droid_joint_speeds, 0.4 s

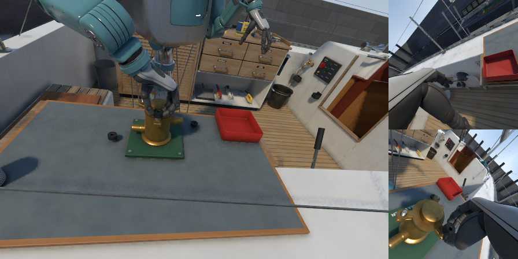R joints 11 51 -7 89 83 -72 -64, 413 -380 175, 0 -1 -100, 47 88 -1, 20, tips 16 30 124, 24 65 125, 6 64 124. L joints 6 7 -15 143 -4 -107 15, 368 179 285, 0 0 -100, -100 0 0, 96, tips 15 12 123, 21 -106 124, 4 -106 125. Torso joints 374. Base. Camera 720 -654 464, -43 65 -63, 73 66 19

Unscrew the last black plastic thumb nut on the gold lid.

[1.02, -0.25, -0.77, -0.90, -0.01, -1.16, -1.83, 0.95, -0.001, -0.012, 0.004, 0.001, 0.005, 0.001, -0.002, 0.004, 0.002, 0.00, 0.00, 0.00, 0.01, 0.00, 0.00, 0.00, 0.00, 0.000, 0.000, 0.000, 0.000, 0.000, 0.000, 0.000, 0.000, 0.000, 0.000, 0.000, 0.000, 0.000]
